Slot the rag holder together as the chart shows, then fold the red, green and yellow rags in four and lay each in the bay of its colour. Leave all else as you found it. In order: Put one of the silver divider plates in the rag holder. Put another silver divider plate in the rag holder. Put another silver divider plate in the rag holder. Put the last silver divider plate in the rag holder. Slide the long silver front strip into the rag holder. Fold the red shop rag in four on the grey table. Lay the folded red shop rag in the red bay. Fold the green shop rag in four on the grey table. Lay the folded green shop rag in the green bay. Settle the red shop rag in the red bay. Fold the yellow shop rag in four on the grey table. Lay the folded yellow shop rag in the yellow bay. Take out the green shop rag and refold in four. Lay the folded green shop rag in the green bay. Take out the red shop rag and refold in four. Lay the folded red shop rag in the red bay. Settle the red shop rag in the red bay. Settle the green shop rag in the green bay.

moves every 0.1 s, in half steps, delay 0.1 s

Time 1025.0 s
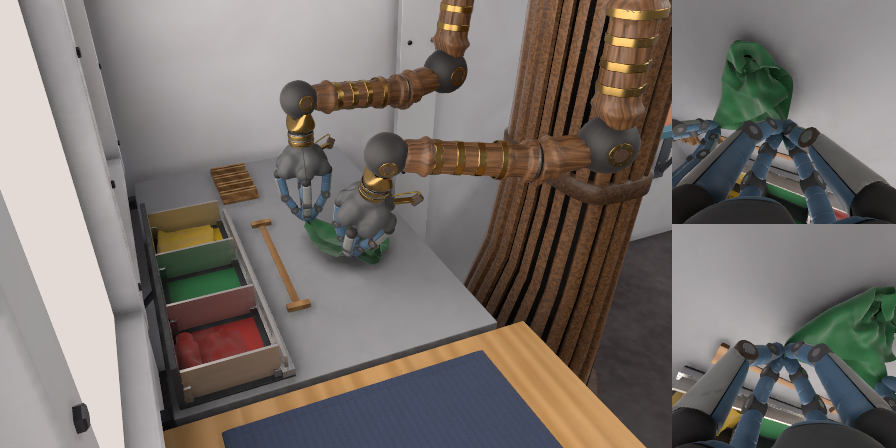C533 R481679548502600492510492401003t500487679i512502680m500510679r492499679e570613605 L508677507478593529586532461001t500508682i512499681m502487681r489500681e628613494

R509464506482530495500 L498472501493486500500
R508462504482530495500 L496468501493486500500
R503460505482532495500 L493466500493486500500
R496448508482532498500 L482452502492490503500
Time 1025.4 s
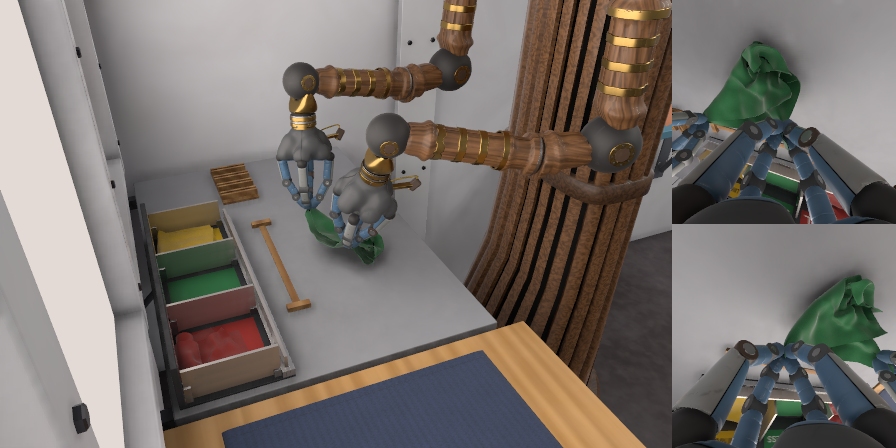C533 R482670548501598479486479403003t500487679i512502680m500510679r492499679e574614610 L507670507476595522590530469002t500508682i511499681m502487681r489500681e628613495

R489434512482528502500 L471436503492496506500
R477420516486522507500 L457422505492502510500
R467412515490516510500 L447414507492508513500
R463410513491512511500 L444410507492510513500
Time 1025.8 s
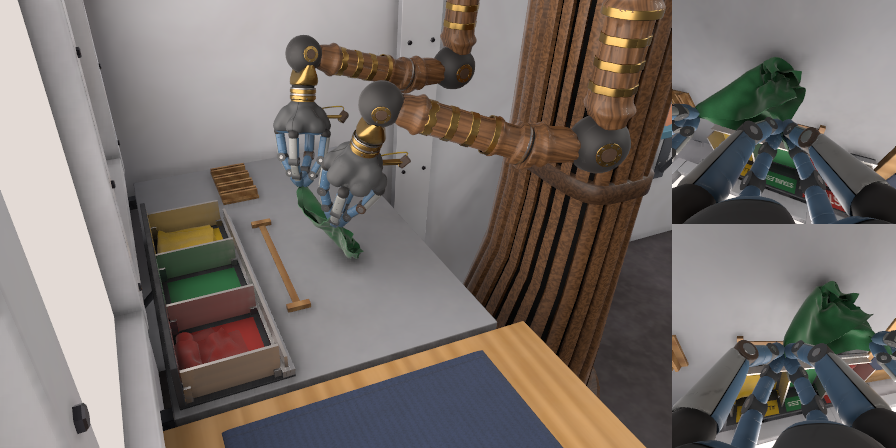C533 R477654551492595469471468410003t500487679i512502680m500510679r492499679e576614612 L498654507469594516588535467002t500508682i511499681m502487681r489500681e620614495

R463410513493510512500 L446408506493510512500
R464406510493508512500 L450406505493508512500
R465406509493506512500 L455406504493506512500
R467412508495504511500 L462412504495506511500
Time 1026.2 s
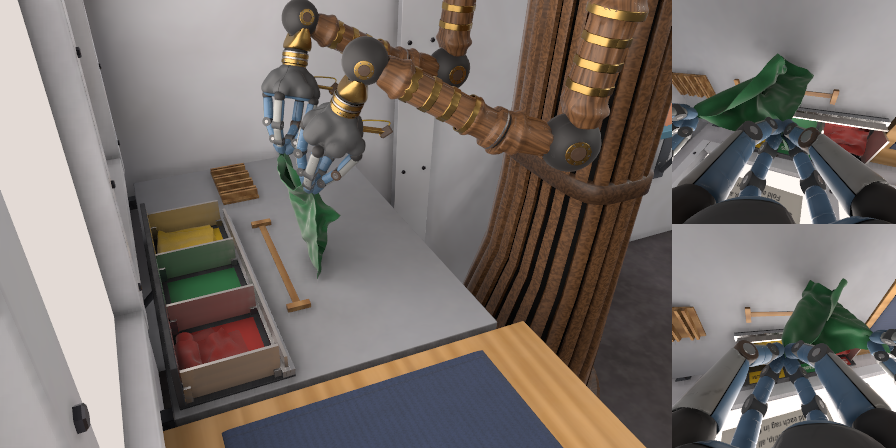C533 R468633553481592464468460414003t500487679i512502680m500510679r492499679e571613608 L486634508462592513582540460002t500508682i511498681m502487681r489500681e607613497

R472422505497502509500 L468422503495504511500
R479444502497502507500 L476444500
R488466501498502504500 L487464499498500504500
R496484501 L496482501
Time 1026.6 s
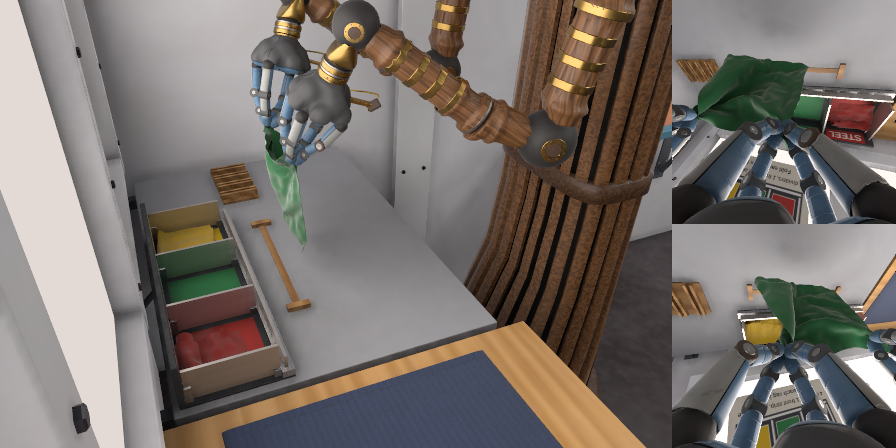C533 R463621554476590462469456416003t500487679i512502680m500510679r492499679e565613604 L480621508458590512579543457002t500508682i511498681m502487681r489500681e599612498

R502494499499500503500
hold
R503498501
hold
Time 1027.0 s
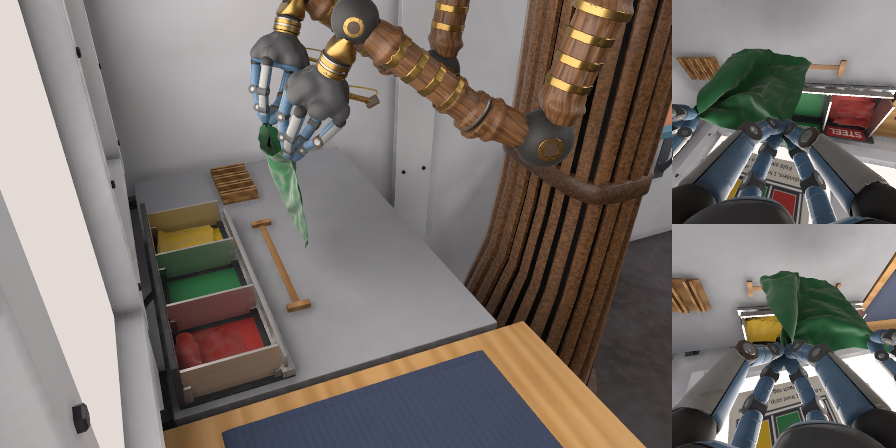C533 R463620554475589462469456416003t500487679i512502680m500510679r492499679e565613604 L480620509457590512579543457002t500508682i511498681m502487681r489500681e599611498

hold
hold
hold
hold
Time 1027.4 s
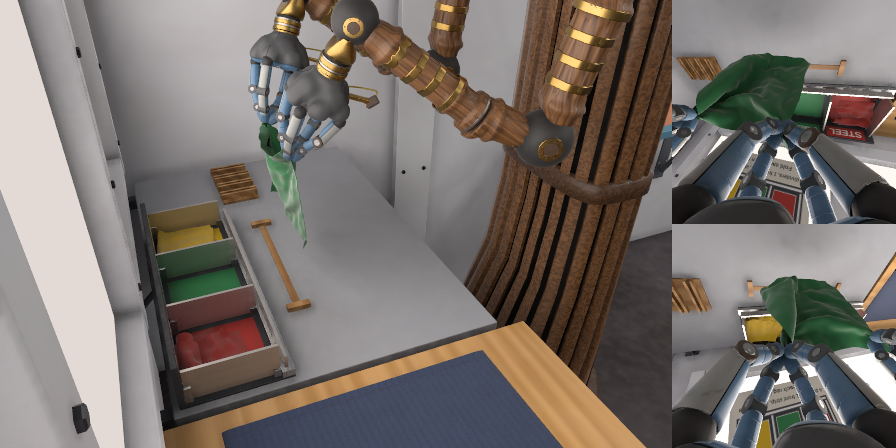C533 R462620554475589462469456416003t500487679i512502680m500510679r492499679e565613604 L480620509457590512579543457002t500508682i511498681m502487681r489500681e599611498

hold
hold
hold
hold
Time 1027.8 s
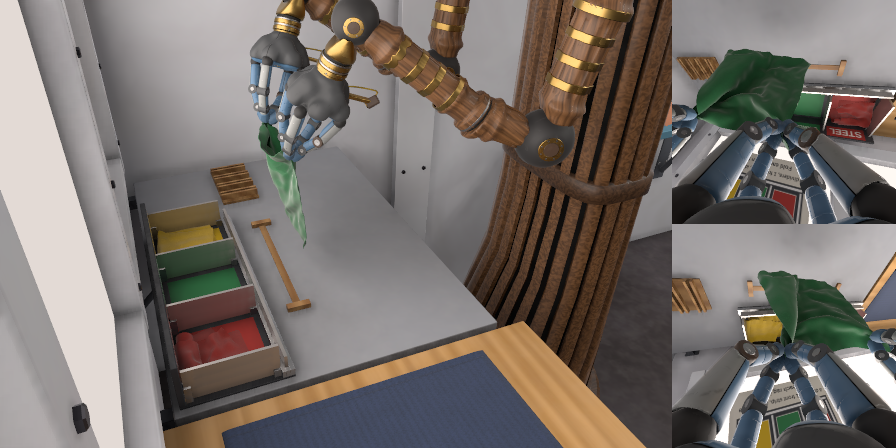C533 R462620554475589462469456416003t500487679i512502680m500510679r492499679e565613604 L480620509457590512579543457002t500508682i511498681m502487681r489500681e599612498

hold
hold
hold
hold
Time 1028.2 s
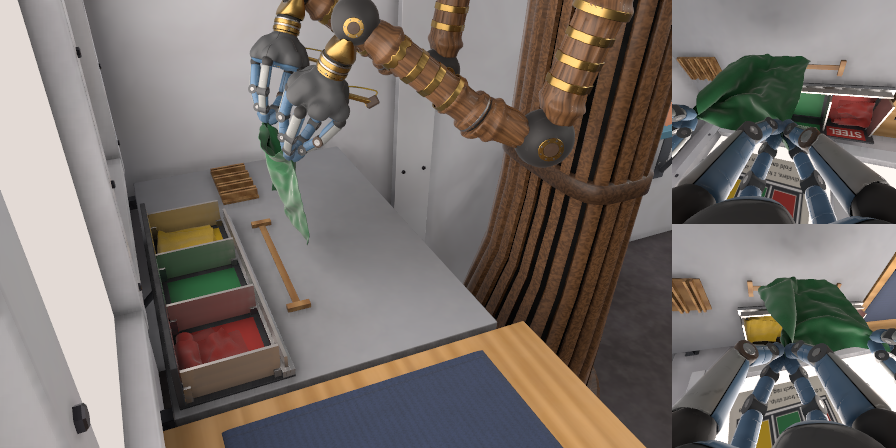C533 R462620554475589462469456416003t500487679i512502680m500510679r492499679e565613604 L480620509457590512579543457002t500508682i511498681m502487681r489500681e599612498

hold
hold
hold
hold
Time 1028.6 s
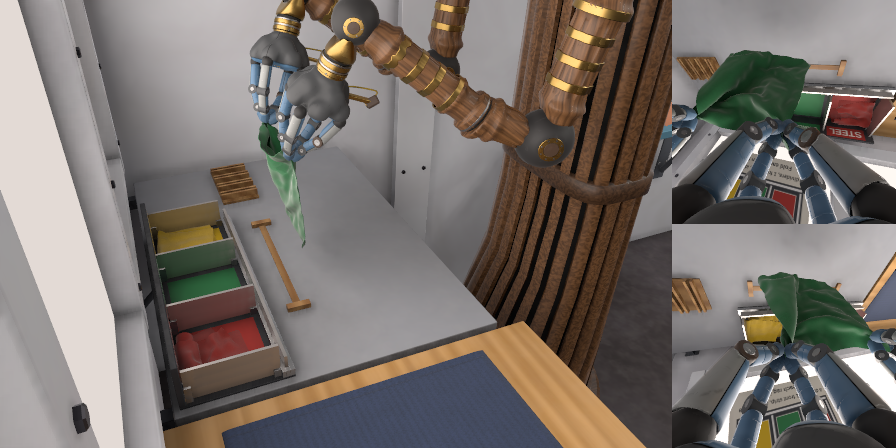C533 R462620554475589462469456416003t500487679i512502680m500510679r492499679e565613604 L480620509457590512579543457002t500508682i511498681m502487681r489500681e599612498

hold
R502510499502500499500 L503510498
R503524501501500497500 L505524497502500499500
R508546504502500496500 L511548498502500496500
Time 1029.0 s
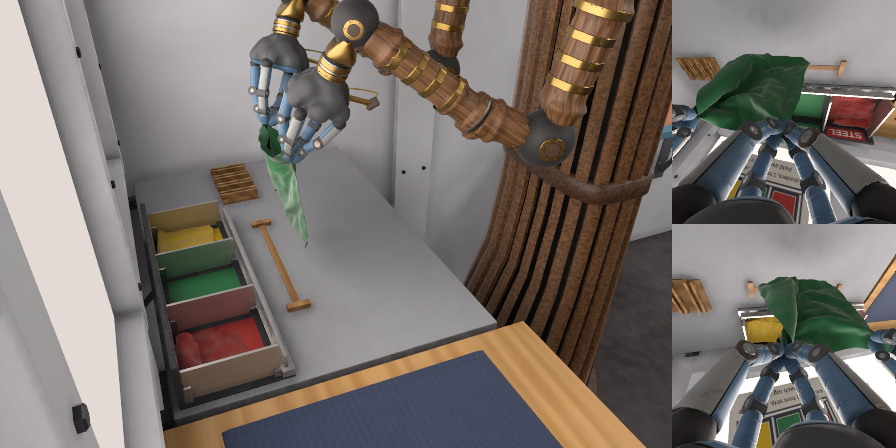C533 R462623554476590463469456416003t500487679i512502680m500510679r492499679e566613604 L480623508458590512579543457002t500508682i511498681m502487681r489500681e600612498

R517566508503500493500 L519566499501500494500
R539574515501500494500 L540574509501500494500
R559574523501500494500 L560574517503500493500
R570570525503500493500e563500561 L572572524503500493500
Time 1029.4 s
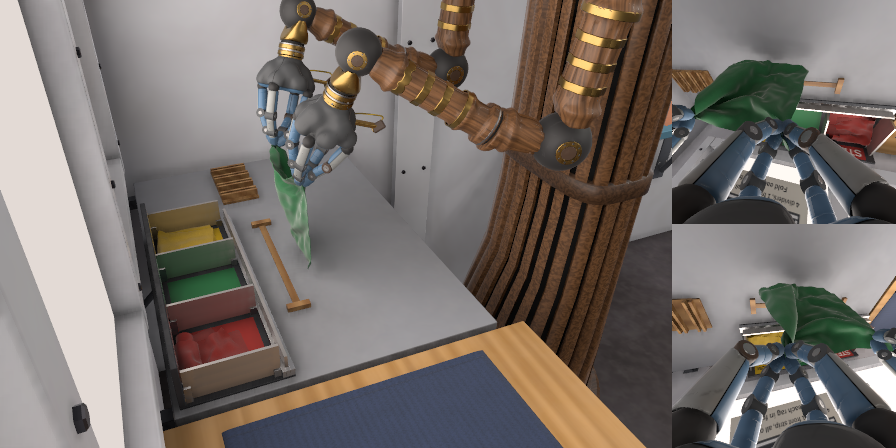C533 R470639557481591464467460415003t500487679i512502680m500510679r492499679e575614612 L488639510463592513582539458002t500508682i511498681m502487681r489500681e611613497

R573570525503500493500 L573570525503500493500
R571570526503500493500 L571570526503500493500
R571570526502500492500 L570570525504500492500
R570570525503500491500 L570570525504500492500e562496484
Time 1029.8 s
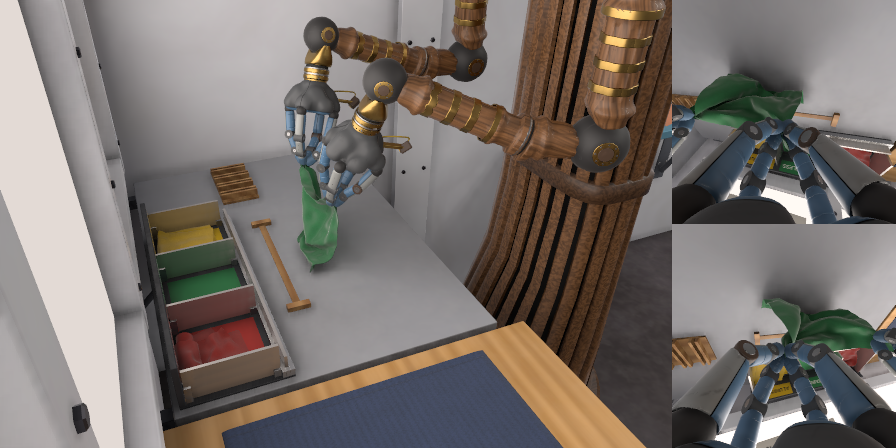C533 R485654563486593466465463414003t500487679i512502680m500510679r492499679e589612626 L503655516467593515584536459002t500509682i511498681m502487681r489500681e627613495

R570570525503500491500 L570570525504500492500
R572570524503500491500 L570570525504500492500
R573570525504500492500 L572568524502500492500
R574566527504500492500 L573566525500500490500
